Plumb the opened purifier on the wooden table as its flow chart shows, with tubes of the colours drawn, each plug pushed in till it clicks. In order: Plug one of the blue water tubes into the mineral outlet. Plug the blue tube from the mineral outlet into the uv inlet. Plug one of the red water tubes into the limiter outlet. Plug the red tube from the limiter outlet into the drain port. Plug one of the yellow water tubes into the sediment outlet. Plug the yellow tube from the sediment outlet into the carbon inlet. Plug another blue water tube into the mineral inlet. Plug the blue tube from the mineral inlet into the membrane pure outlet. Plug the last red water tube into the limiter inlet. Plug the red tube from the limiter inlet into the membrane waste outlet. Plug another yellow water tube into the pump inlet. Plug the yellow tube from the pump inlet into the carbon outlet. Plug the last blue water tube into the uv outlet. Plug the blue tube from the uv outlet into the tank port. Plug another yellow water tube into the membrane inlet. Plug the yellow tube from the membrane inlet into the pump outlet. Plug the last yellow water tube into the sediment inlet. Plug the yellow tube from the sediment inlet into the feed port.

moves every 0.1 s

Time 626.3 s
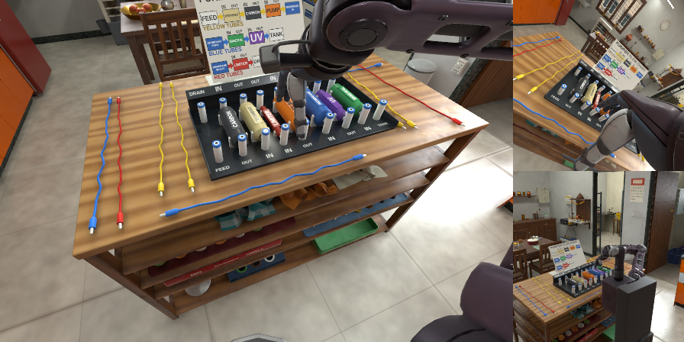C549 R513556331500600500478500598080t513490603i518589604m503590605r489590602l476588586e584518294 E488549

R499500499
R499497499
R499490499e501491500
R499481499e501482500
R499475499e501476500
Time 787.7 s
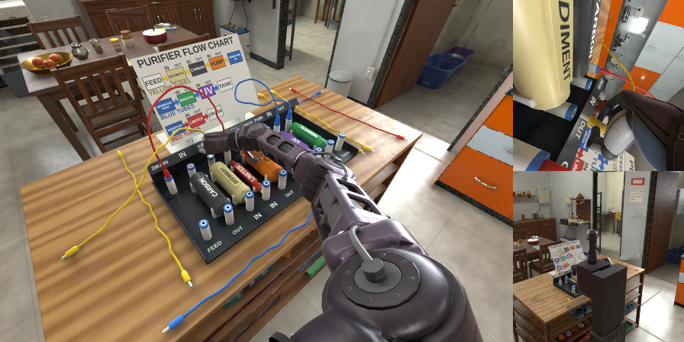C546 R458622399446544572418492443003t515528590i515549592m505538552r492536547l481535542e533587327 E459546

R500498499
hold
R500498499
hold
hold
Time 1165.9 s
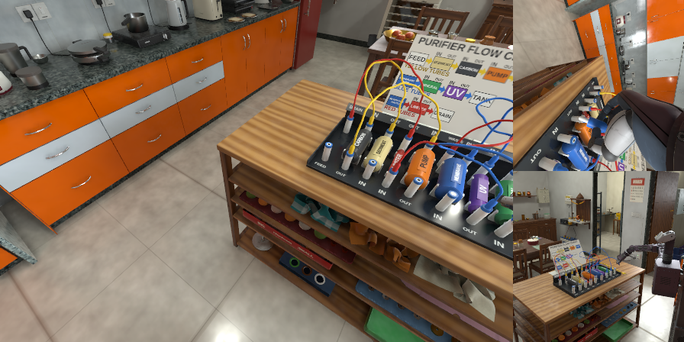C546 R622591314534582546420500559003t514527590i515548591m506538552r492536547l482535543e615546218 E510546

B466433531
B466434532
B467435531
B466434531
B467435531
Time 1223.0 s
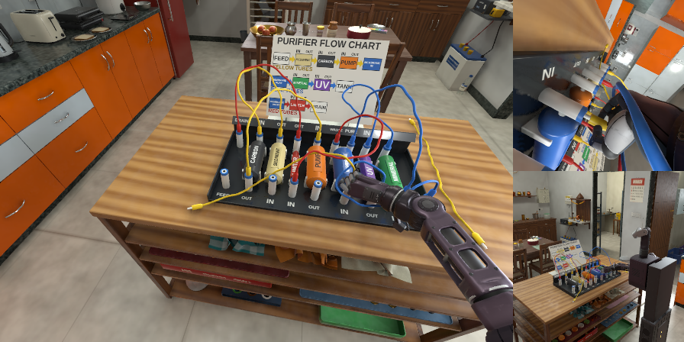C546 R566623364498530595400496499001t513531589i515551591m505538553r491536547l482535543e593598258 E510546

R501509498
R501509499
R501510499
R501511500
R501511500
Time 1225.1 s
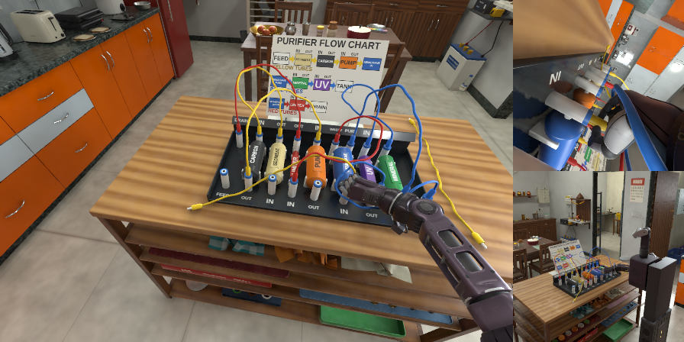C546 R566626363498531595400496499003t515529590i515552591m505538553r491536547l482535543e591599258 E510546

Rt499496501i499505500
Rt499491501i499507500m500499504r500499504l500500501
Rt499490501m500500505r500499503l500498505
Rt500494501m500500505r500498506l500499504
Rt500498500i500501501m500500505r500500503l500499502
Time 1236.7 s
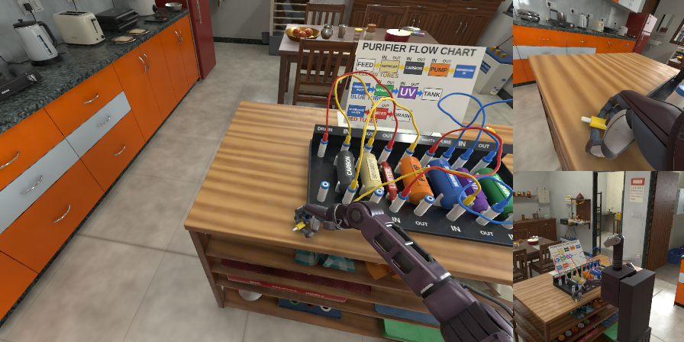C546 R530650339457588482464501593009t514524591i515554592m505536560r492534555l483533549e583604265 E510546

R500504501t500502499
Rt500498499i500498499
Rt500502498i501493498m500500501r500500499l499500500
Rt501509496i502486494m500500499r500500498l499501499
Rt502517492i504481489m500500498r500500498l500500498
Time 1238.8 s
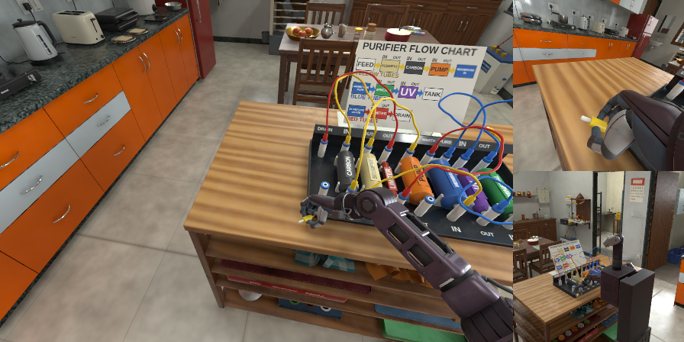C546 R532637338458589481462502592003t515528590i516549591m505538553r492535547l482535543e588599264 E510546

R507462496506497498500
R510456494510496497500
R511452493513495495500
R512451494514494495500
R513452494514494494500
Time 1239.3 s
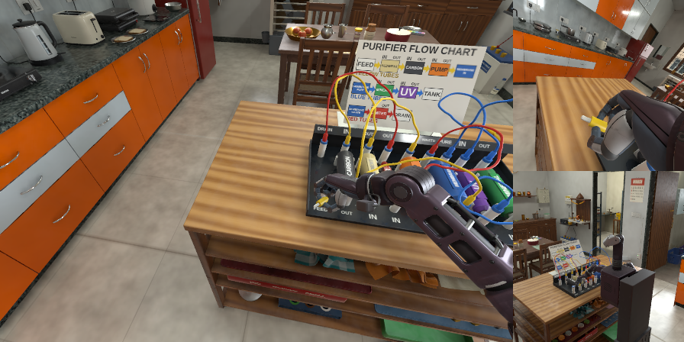C546 R539614336466594497454486588003t515528590i516549591m505538553r491535547l482535543e597590261 E510546

R514454494514494493500
R517454495515494492500
R520455495515495492500
R523457495515495491500
R525459495514495491500
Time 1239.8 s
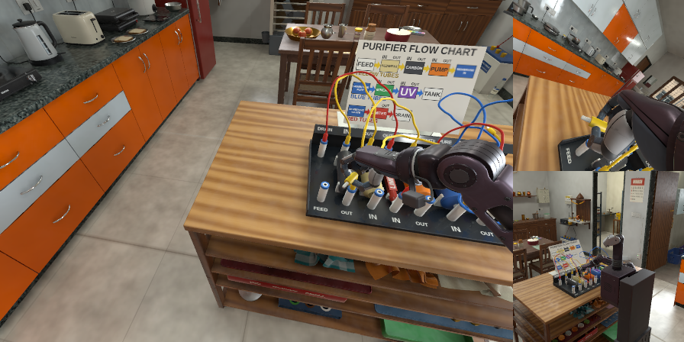C546 R550591334480596521443471577002t515528590i516549591m505538553r491535547l482535543e605579256 E510546

R528462496514496490500
R532465497514497490500
R535469498514497489500
R538474499514497488500
R541481501513497487500
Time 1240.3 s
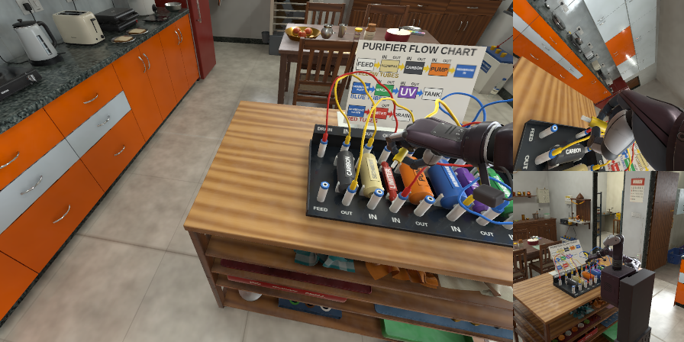C546 R569574334496590544432466565002t515528590i516549591m505538553r491535547l482535543e611570247 E510546

R543489503513498487500
R544496505513498487500
R544502506513498486500
R543508507512499486500
R541514509511500485500
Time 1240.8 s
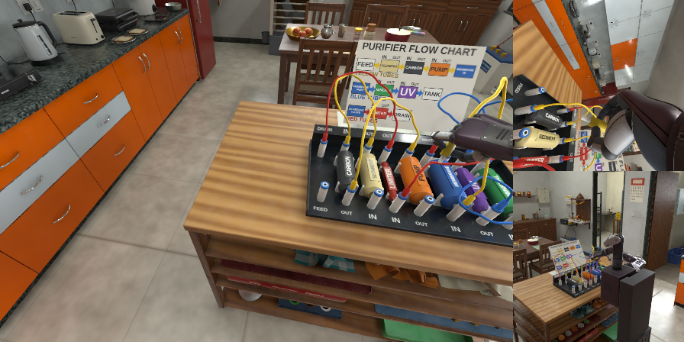C546 R593574338514576563422470555002t515528590i516549591m505538553r491535547l482535543e614567237 E510546

R539520510511500484500
R535525510511500484500e500505492
R531529511510500485500
R527532512509500486500
R523536512507501488500
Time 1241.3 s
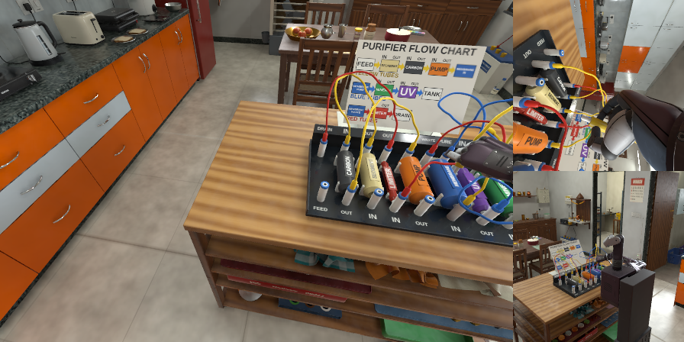C546 R611588344532558575415481550002t515528590i516549591m505538553r491535547l482535543e613572235 E510546

R519540512505501492500
R515542513503501495500
R512543513
R510542512500500499500
R507537510
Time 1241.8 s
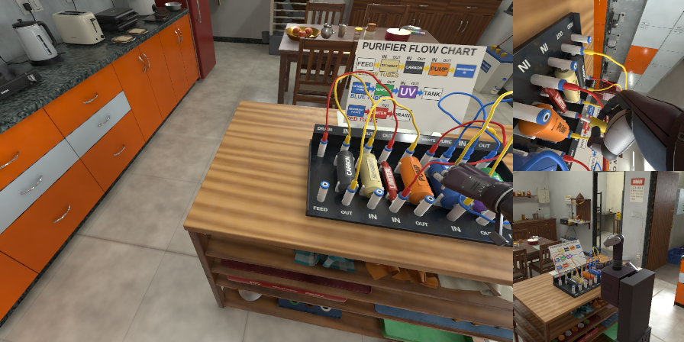C546 R619610350535553577415485550002t515528590i516549591m505538553r491535547l482535543e606586242 E510546

R505530509
R504524507
R503516504
R501510502
R500504501
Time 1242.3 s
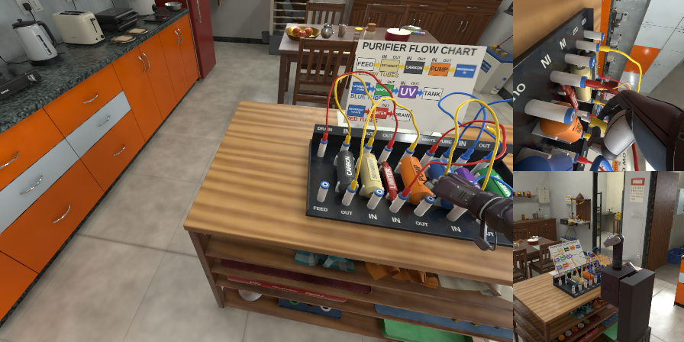C546 R621620353535553577415485550002t515528590i516549591m505538553r491535547l482535543e601593249 E510546

hold
hold
Rt503520488i504480487r500501500
hold
hold
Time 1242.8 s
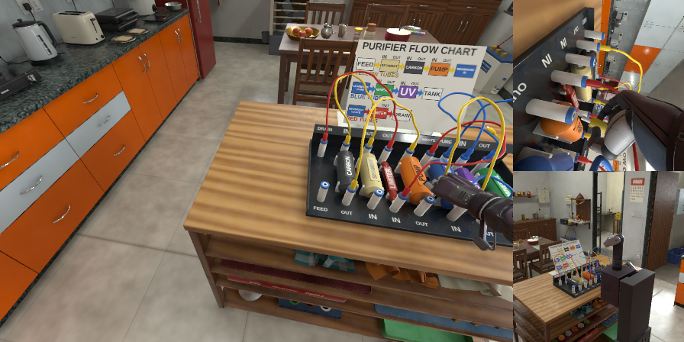C546 R621620354536553577415485550002t514528590i516549592m505538553r491536547l482535543e600593249 E510546

hold
hold
hold
hold
hold
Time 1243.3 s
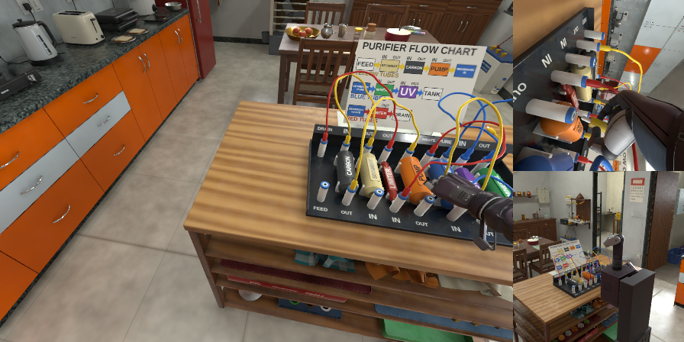C546 R621620354536553577415485550002t514528590i515549592m505538553r491536547l482535543e600593249 E510546

hold
hold
hold
hold
hold
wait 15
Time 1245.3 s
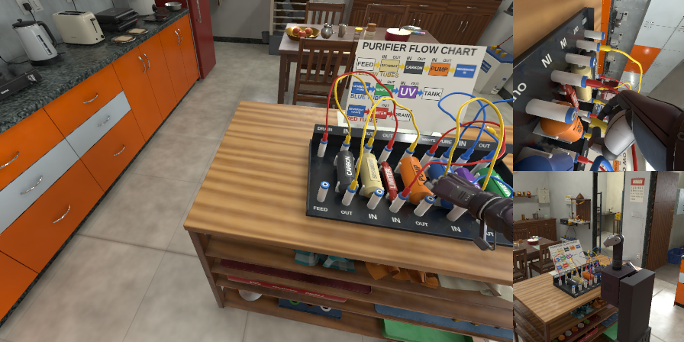C546 R621620354536553577415485550002t514528590i515549592m505538553r491536547l482535543e600593249 E510546

hold
hold
hold
hold
hold
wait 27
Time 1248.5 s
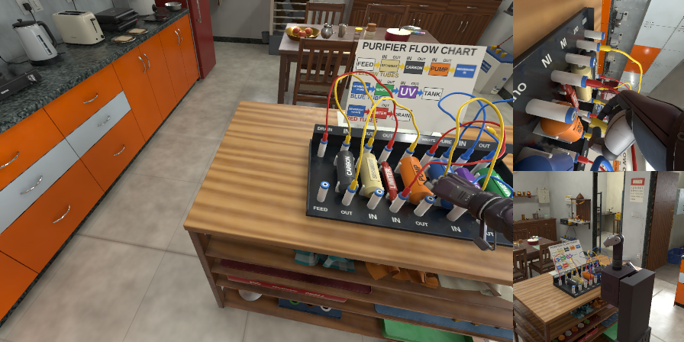C546 R621620354536553577415485550002t514528590i515549592m505538553r491536547l482535543e600593249 E510546

hold
hold
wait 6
R499500500503501499500
R499502500506501497500
R498503499507501497500
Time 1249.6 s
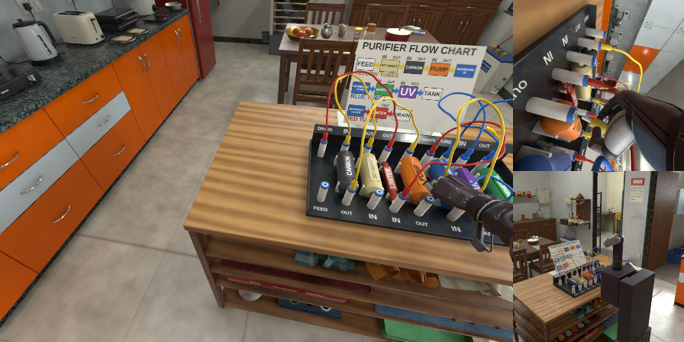C546 R621621354537548579415484550002t514528590i515549592m505538553r491536547l482535543e599594248 E510546

R498503499507502497500
hold
hold
R500499500
hold
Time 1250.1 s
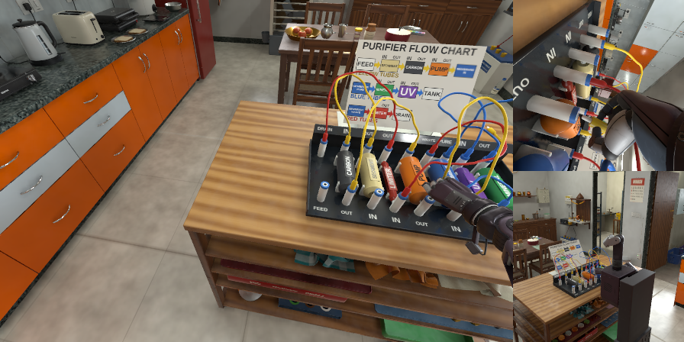C546 R621622354540544581415484551002t514528590i515549592m505538553r491536547l482535543e598597248 E510546

hold
hold
hold
hold
hold
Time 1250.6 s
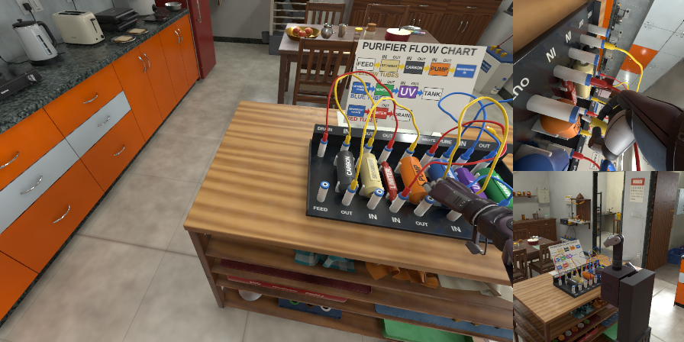C546 R621622354540544581415483551002t514528590i515549592m505538553r491536547l482535543e598597248 E510546

hold
hold
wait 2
R498502500
R498504501
R498504502
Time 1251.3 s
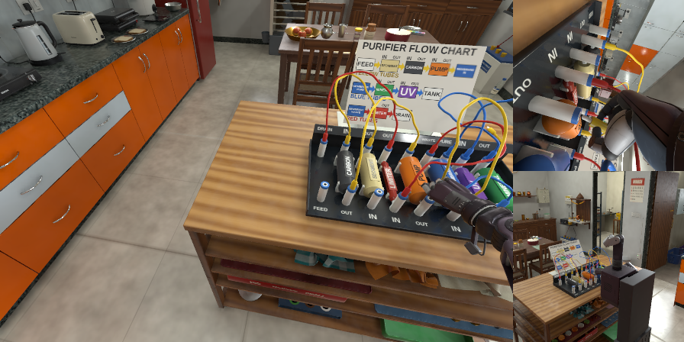C546 R621623354540544581415484551002t514528590i515549592m505538553r491536547l482535543e597598248 E510546

R499503501
R500502501
R500502501
R500502501
R499503500501500499500
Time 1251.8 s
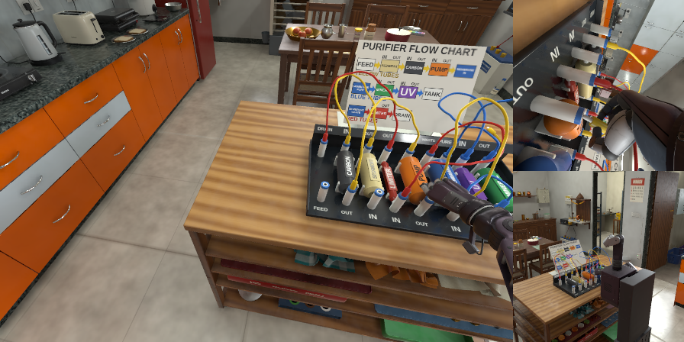C546 R622624355540544581415483551002t513529590i515549592m505538553r491536547l482535543e596598250 E510546

R498503499i504479485
R497503497502500498500e500503495
R497503495503500498500e500504492
R497503494503500497500
R497504495503500498500
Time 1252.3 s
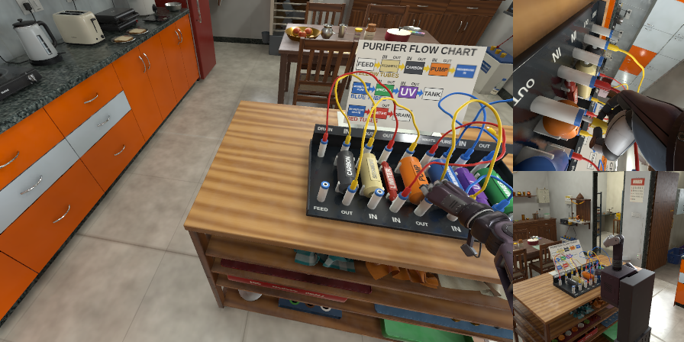C546 R621623354541539583415484550002t512529590i516549592m505538553r491536547l482535543e596600247 E510546

R497504496502501498500
R498504497
R499504498500500499500
hold
hold
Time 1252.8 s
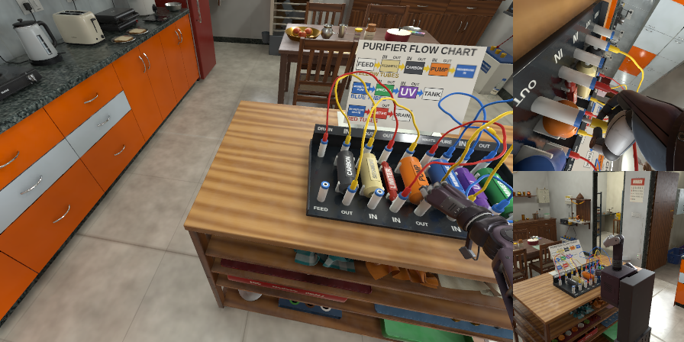C546 R621623353542536583415484550002t512529590i516549592m505538553r491536547l482535543e596601246 E510546

hold
hold
hold
hold
hold
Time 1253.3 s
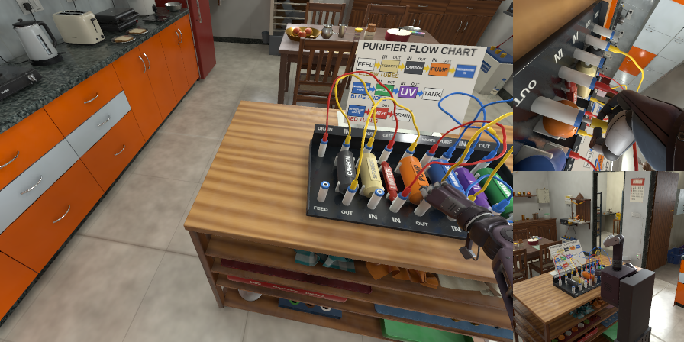C546 R621623353542536583415484550002t512529590i516549592m505538553r491536547l482535543e596601246 E510546

hold
hold
hold
hold
hold
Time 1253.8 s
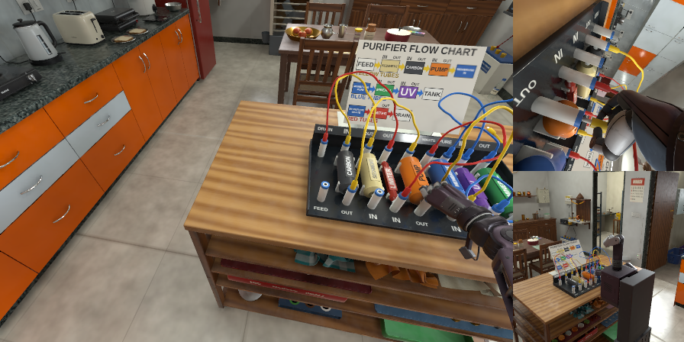C546 R621623353542536583415484550002t512529590i516549592m505538553r491536547l482535543e596601246 E510546

R499502499
R499500499
R500498500499500501500
R500496501498499501500
R501493503496499502500
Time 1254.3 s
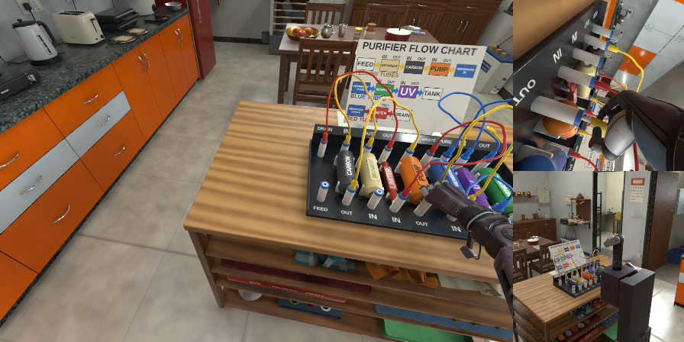C546 R620623353541538583415484550002t513529590i516549592m505538553r491536547l482535543e596600246 E510546

R501493504495499503500
R501495502
hold
hold
hold
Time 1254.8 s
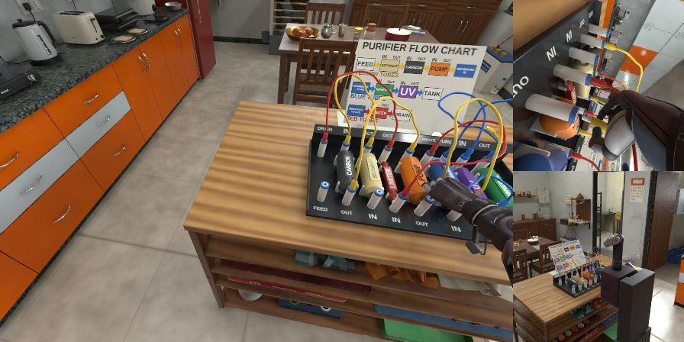C546 R621621354540542581415484550002t513529590i516549592m505538553r491536547l482535543e598597247 E510546

hold
hold
hold
hold
R499499500
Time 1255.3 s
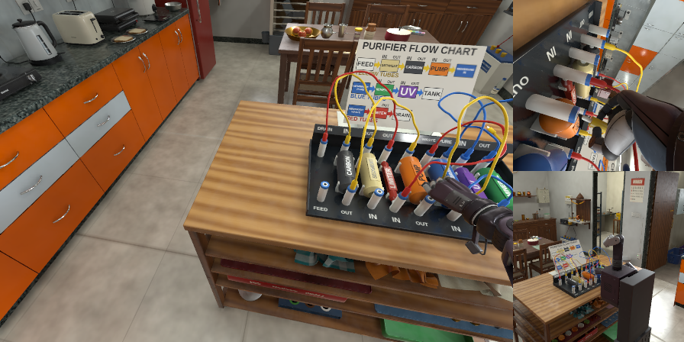C546 R621621354540542581415484550002t513529590i516549592m505538553r491536547l482535543e598597247 E510546

hold
hold
R498502501
R498504503
R498505503
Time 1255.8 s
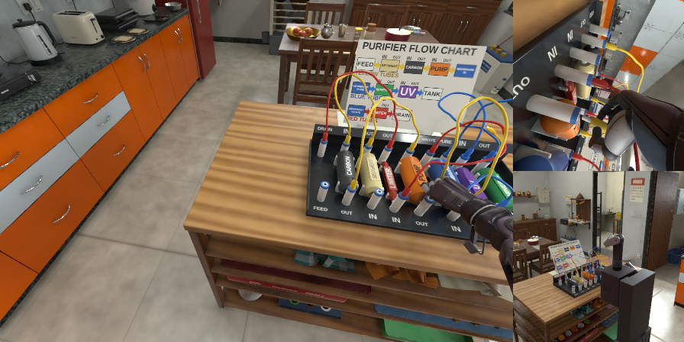C546 R621622355540542581415484550002t513529590i516549592m505538553r491536547l482535543e597598249 E510546

R499503501
R499502501
R500501501
R500502502
R499503501
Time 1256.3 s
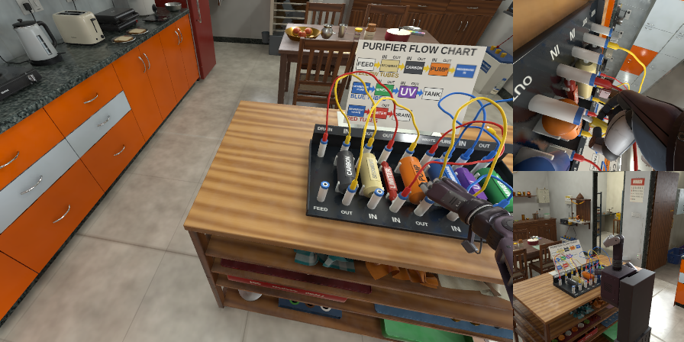C546 R621623356540542582415484550002t513529590i516549592m505538553r491536547l482535543e596598251 E510546

R498503499
R498503496502501500500
R498503495503501500500
R497503495504501500500
R497504495503501500500t507520488
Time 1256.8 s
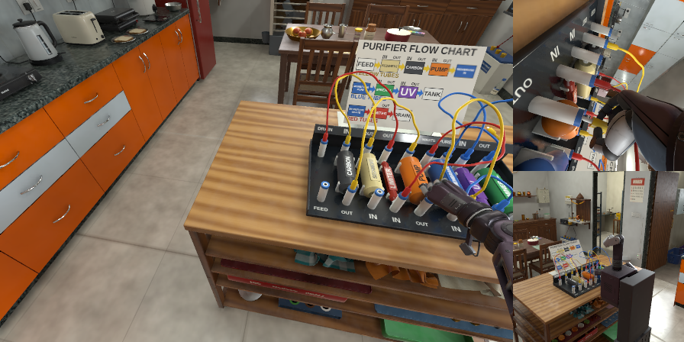C546 R621623355541539583415482550002t512529590i516549592m505538553r491536547l482535543e595600249 E510546

R498504495503500500500
hold
R499504498500500500500
hold
hold
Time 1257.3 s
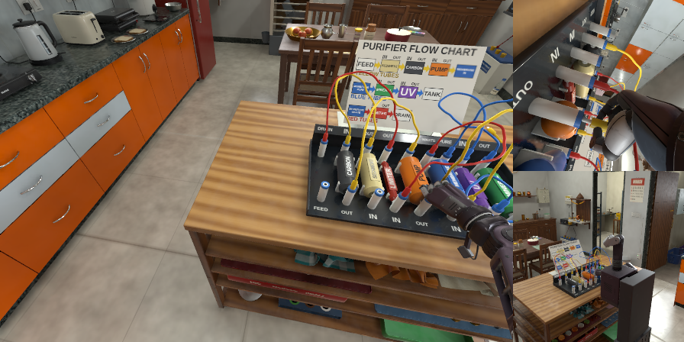C546 R621623354541536584416480550002t512529590i516549592m505538553r491536547l482535543e595602247 E510546

hold
Rt505520488i504479485
hold
hold
hold
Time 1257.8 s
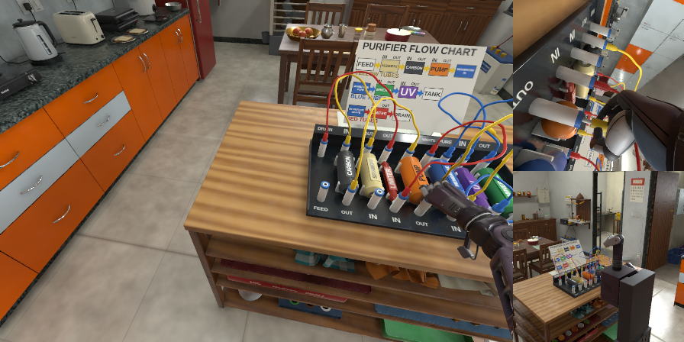C546 R621623354541537584416480550002t511529590i515549592m505538553r491536547l482535543e595602247 E510546

R499503499
hold
hold
hold
hold
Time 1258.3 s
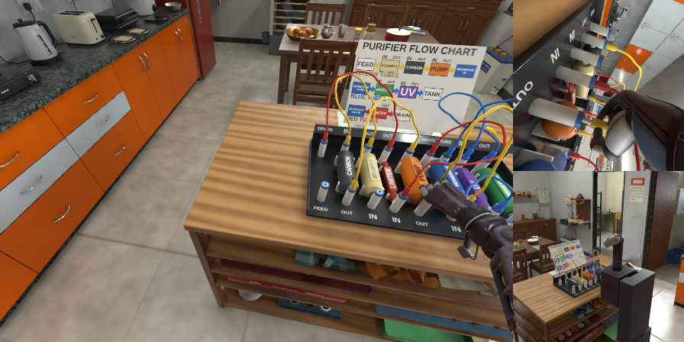C546 R621623354541537584416480550002t511529590i515549592m505538553r491536547l482535543e595602247 E510546

hold
R499502499
R499500499
R500497500499500500500
R500495500498499501500
